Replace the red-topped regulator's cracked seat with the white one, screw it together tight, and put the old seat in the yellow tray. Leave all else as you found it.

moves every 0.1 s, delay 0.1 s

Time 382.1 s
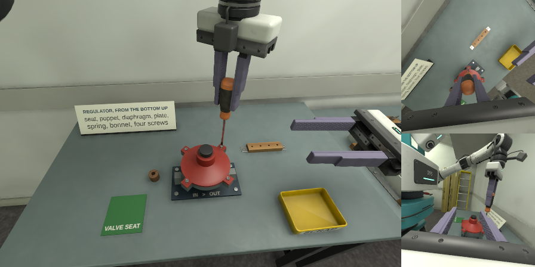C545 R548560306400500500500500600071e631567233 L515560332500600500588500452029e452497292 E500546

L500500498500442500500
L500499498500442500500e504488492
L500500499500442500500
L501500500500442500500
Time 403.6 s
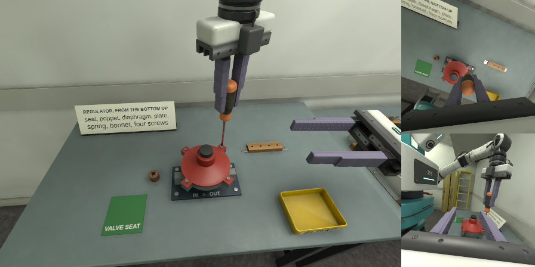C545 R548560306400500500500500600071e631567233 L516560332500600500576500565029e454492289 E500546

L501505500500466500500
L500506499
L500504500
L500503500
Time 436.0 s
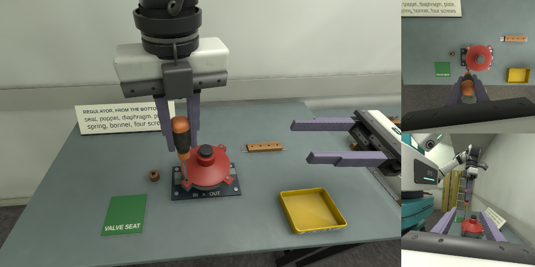C545 R548560307400500500500500600071e631567233 L492562304499600500599501513029e423481279 E500546

L499504502499553500500e492518513
L499504501500553500500e493517512
L499504501500553500500e494517512
L500504502500553500500e495517511
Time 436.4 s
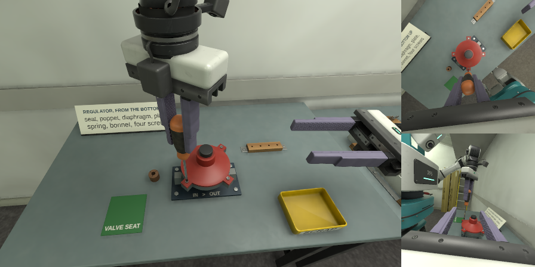C545 R548560307400500500500500600071e631567233 L492562305499600500579501439029e420488284 E500546

L500504502500553500500e496517511
L500504501500553500500e497517510
L500504501500554500500e497517509
L500504501500551500500e498516509
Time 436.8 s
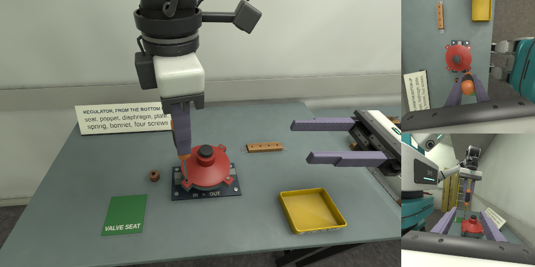C545 R548560307400500500500500600071e631567233 L492562305500600501515501401029e419494288 E500546

L500504501500533500500e499510506
L500504501500514500500
hold
hold
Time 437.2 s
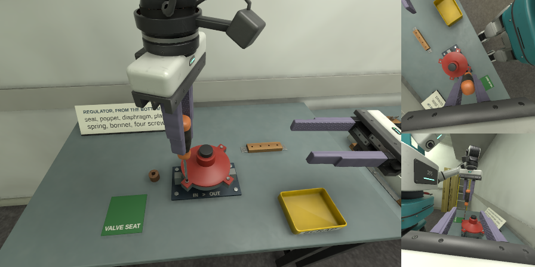C545 R548560307400500500500500600071e631567233 L493562305500600500469500405029e419498291 E500546

Re499503499 L500500501500499500500
L499496501500495500500
Re498505499 L499493501
L500491500
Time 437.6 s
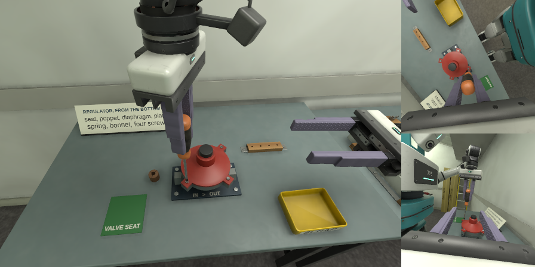C546 R548560306400500500500500600071e631567233 L492561305500600500473500404029e419498290 E500546

L503489500
L507488500500503500500
L513491501500511500500
L517494501500520500500
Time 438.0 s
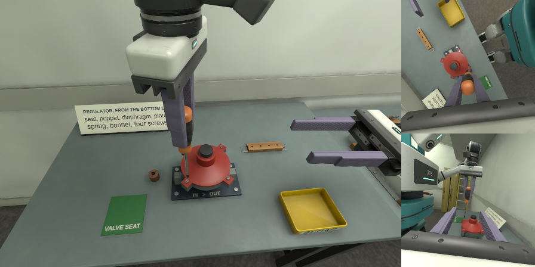C545 R548560307400500500500500600071e631568233 L494557305500600500472500404029e421496290 E500546

L519496502500528500500
L520497502500534500500
L519498501500536500500e518505506
R499500500 L518499501500536500500e517504505
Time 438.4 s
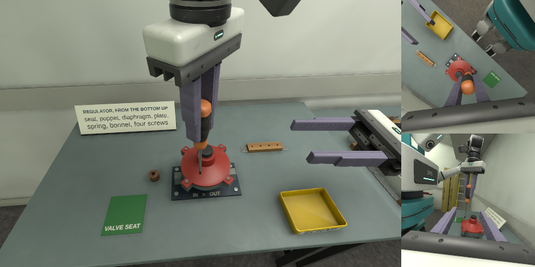C546 R548560307400500500500500600071e631568233 L502555306500600500436500423029e429498293 E500546

R492500500e496508500 L517499501500536499500
R483500500e491518503 L518500501500536499500
R472500500e488521506 L519500502500534500500
R463500500e488517509 L520500501501529500500
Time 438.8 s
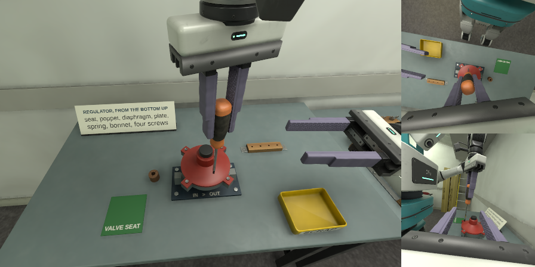C546 R543560307400500500500500600071e627574235 L511554306500600500403500474029e439501295 E500546

R458500501e489514512 L519500501501520500500
R457500501 L515500501500511500500
R462500500 L508500500500505500500
R469500500500501500500 L502500500
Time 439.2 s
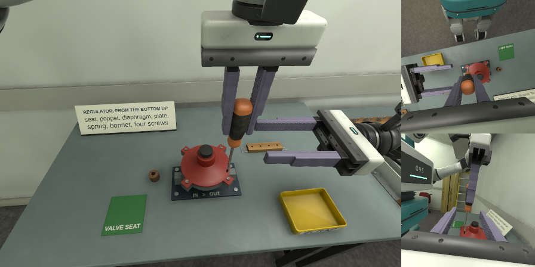C545 R527560307400500500500500600071e623579240 L518554307500600500400500499029e445502296 E500546

R478500500
R486500500500501500460
R493500500500500500460
R498500500500500500460
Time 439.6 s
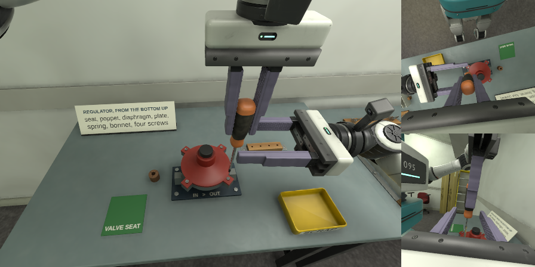C545 R516560307400500501501500600071e620581244 L518555307500600500400500501029e446502296 E500546

hold
hold
R500500500500500500460
R500500500500500500467
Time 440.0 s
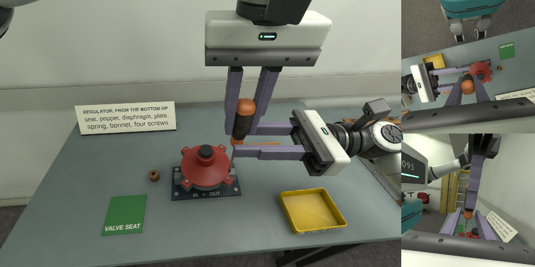C545 R516560307400500501501500600033e620582244 L518555307500600500400500501029e446502296 E500546

hold
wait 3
L500500500500500500535
L500498500
L500490500
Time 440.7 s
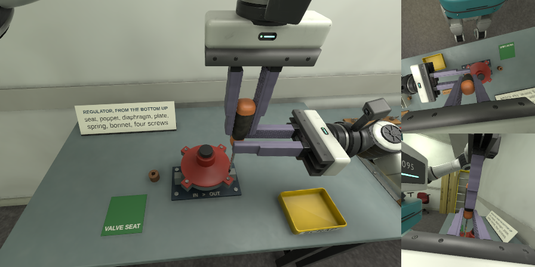C545 R516560307400500501501500600027e620582244 L518555307500600500400500501029e446502296 E500546

L500479500
R500500500 L500469500e504477488
L500463500e505473484
L500467500e505477485
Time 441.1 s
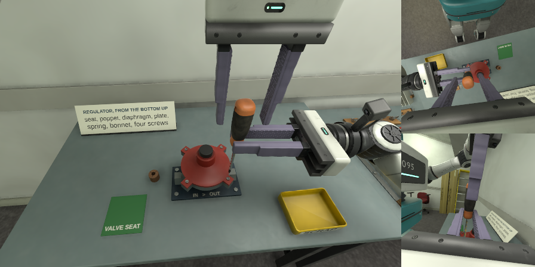C546 R516560307400500501501500600027e620582244 L518546307500600500400500501064e447497293 E500546

L501477500e504483487
L500489500e502490492
L500497500
hold
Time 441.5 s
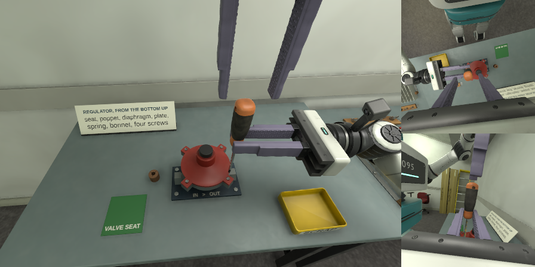C545 R516560307400500501501500600027e620582244 L518536307500600500400500501064e449489288 E500546

hold
hold
hold
R509500497 L490500500
R520501493500499498500 L478500500500500499500
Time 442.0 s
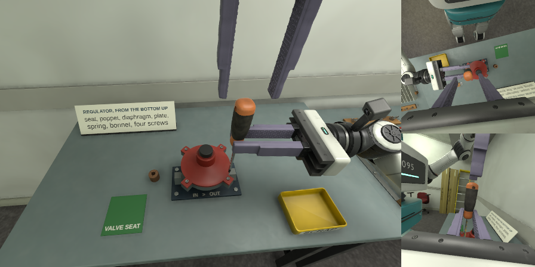C545 R516560307400500501501500600027e620582244 L518536307500600500400500501064e449489288 E500546

R528503490500496492500 L466500500
R531506488501492485500 L456501501e458500499
R530508486502486479500 L451502501e454495491
R529509485504480476500 L449502501e453497488
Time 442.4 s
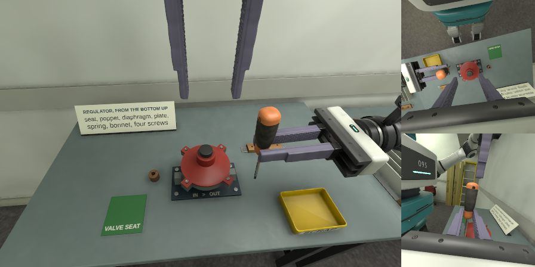C545 R528562302402516493492499600027e626574241 L502536307501600501400501501064e434490288 E500546

R528509486506476474500 L448502501499499501500e455504490
R527510488508474474500 L448503501499498501500e456508490
R526510488511473476500 L449505501500496501500e457511488
R525509489513472477500e487476538 L450506500500494501500e459512485
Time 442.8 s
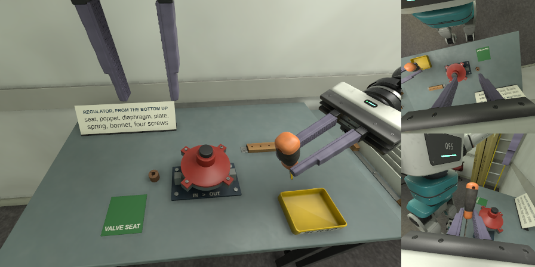C546 R541567296423552464457499590027e625565258 L479537308501600500400501498064e413491283 E500546

R524509490515471479500e493465531 L451506500499491500500e462512483
R524509492516471482500e497461522 L451507501499488500500e464513481
R523509493517470485500e500464513 L452509501500486501500e466514480
R523509494519469487500e502466507 L453510500500485501500e469515480
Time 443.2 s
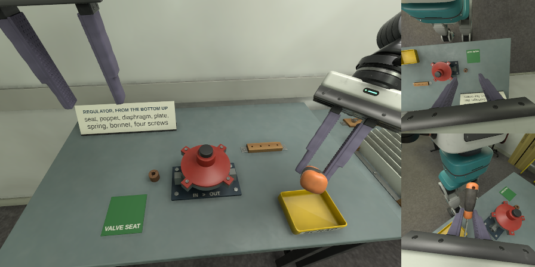C546 R551571292462580454422499563027e622551271 L457540308501600500401501483064e395496276 E500546

R520510494519469490500e504468500 L454512500500484501500e471516479
R517512494519469493500e507470495 L454514501500484501500e473518478
R512514495518467496500e508473491 L455516501500484500500e475520478
R506515496517466498500e507477490 L457519501500484500500e477520478
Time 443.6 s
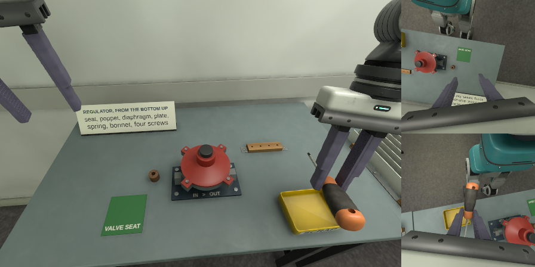C546 R560576289494595470402499519027e623537272 L437546308501600500408501460064e382504266 E500546

R499515496515466501500e505488493 L459523501500484501500e480520478
R494515497512465502500e502500497 L460527500500485501500e482522479
R489515498509464503500e498505503 L464532501500487501500e484522480
R485514498505464503500 L469537501500489500500e487521481
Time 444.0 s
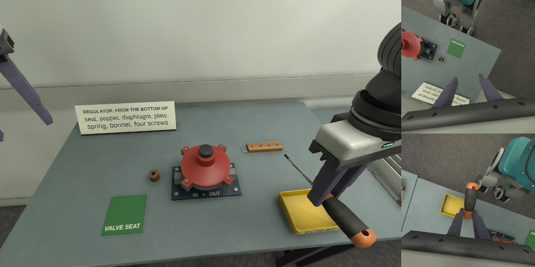C545 R559583287503599490406500466027e625532269 L418557309501600501420501439064e372514256 E500546

R484514498502464502500 L477540501500491500500e490519484
R483513498501463501500 L484541500500493501500
R481513499500464500500 L492534500
R479513499500465500500 L498523500500499500500
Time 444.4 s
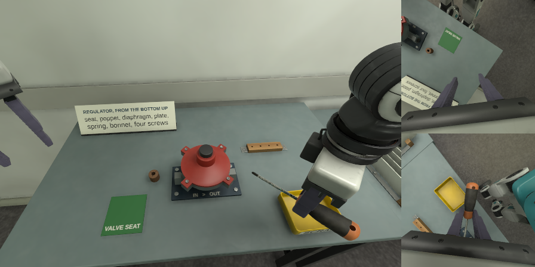C545 R551589287505600496439500421027e622535274 L409575309500600500429500430064e367522249 E500546

R477514499500466500500 L500511500
R475515499500467501500
R471517499500473501500
R467520498500479500500e468509524
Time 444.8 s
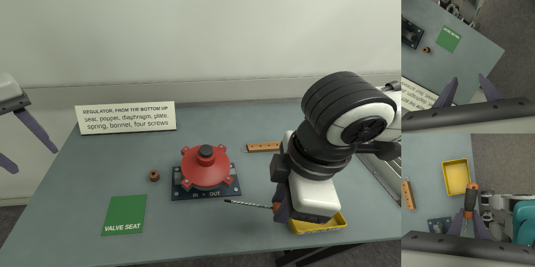C545 R541595286506600499485500401027e612539284 L409579309500600500429500430064e367525248 E500546

R463523498500488500500
R460525498
R460528498
R462529498
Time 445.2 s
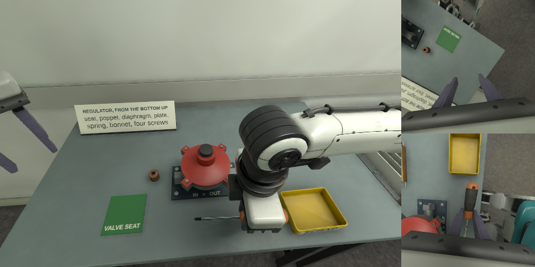C546 R524606285507600499500499400027e596544294 L409578309500600500429500430064e367524248 E500546

R472527498
R484523499
R494517500
R499512500500500501530
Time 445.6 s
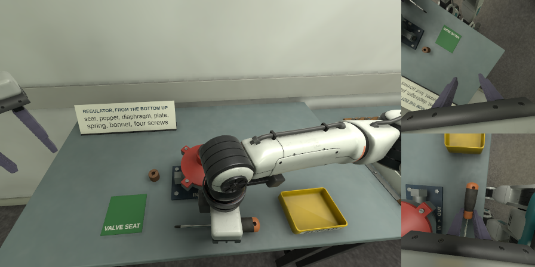C545 R514617285507600499500499400027e583551298 L409578309500600500429500430064e367524248 E500546

R500507500
hold
hold
hold
